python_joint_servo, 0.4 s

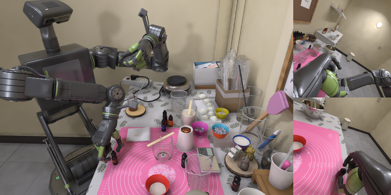R joints 106 -1 -115 83 -98 96 -23, 518 -14 35, 22 6 -97, 32 -95 1, 18, tips 17 24 106, 17 71 108, 7 43 70, -10 41 60, -21 40 55. L joints 67 54 -30 110 109 -61 64, 435 112 329, -24 -91 -34, -97 26 0, 17, tips 17 -25 107, 17 -69 108, 6 -44 74, -10 -40 66, -21 -39 59. Torso joints 234. Camera 1001 -206 550, -70 52 -49, 62 78 -7
right.servo_j([1.858, -0.019, -2.003, 1.452, -1.705, 1.680, -0.408])
right.gripper.move(0.018)
right.move_thumb(0.017, 0.024, 0.106)
right.move_index(0.017, 0.071, 0.108)
right.move_middle(0.007, 0.043, 0.070)
right.move_ring(-0.010, 0.041, 0.060)
right.move_little(-0.021, 0.040, 0.055)
left.servo_j([1.174, 0.938, -0.522, 1.926, 1.904, -1.060, 1.119])
left.gripper.move(0.017)
left.move_thumb(0.017, -0.025, 0.107)
left.move_index(0.017, -0.069, 0.108)
left.move_middle(0.006, -0.044, 0.074)
left.move_ring(-0.010, -0.040, 0.066)
left.move_little(-0.021, -0.039, 0.059)
torso.move(0.234)

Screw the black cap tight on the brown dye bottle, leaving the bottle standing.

right.servo_j([1.946, 0.012, -1.947, 1.470, -1.651, 1.737, -0.460])
right.gripper.move(0.022)
right.move_thumb(0.017, 0.021, 0.106)
right.move_index(0.017, 0.073, 0.108)
right.move_middle(0.007, 0.044, 0.074)
right.move_ring(-0.010, 0.039, 0.064)
right.move_little(-0.021, 0.039, 0.059)
left.servo_j([1.174, 0.938, -0.521, 1.927, 1.904, -1.060, 1.120])
left.move_middle(0.007, -0.044, 0.074)
left.move_ring(-0.010, -0.040, 0.065)
